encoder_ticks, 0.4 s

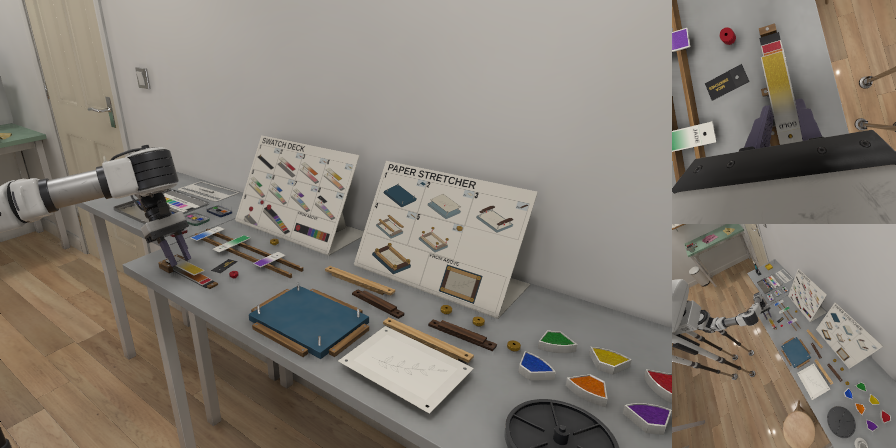R joints 16 99 -111 109 -97 100 165, 656 154 38, 16 -52 -84, -95 -31 0, 33. Torso joints 637. Base. Camera 428 -1149 680, 44 80 -41, 87 -50 -3
2225,3172,788,3289,946,3182,3921,33,637,0,0,2048

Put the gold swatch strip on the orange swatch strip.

2222,3164,779,3284,938,3176,3923,23,637,0,0,2048
